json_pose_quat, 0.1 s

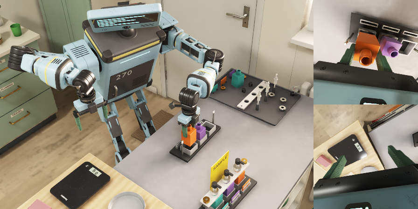R 403 -362 324, 0 0 -100, 0 100 0, 110. L 538 43 137, 0 -1 -100, -30 95 -1, 51. Base. Camera 1574 -738 1362, -67 40 -63, 55 83 -6
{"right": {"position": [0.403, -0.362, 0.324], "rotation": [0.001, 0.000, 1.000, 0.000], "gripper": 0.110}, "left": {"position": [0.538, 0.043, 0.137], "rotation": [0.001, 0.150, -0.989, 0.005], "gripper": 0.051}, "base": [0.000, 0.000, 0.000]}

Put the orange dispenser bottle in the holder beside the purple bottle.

{"left": {"position": [0.538, 0.043, 0.128], "gripper": 0.041}}
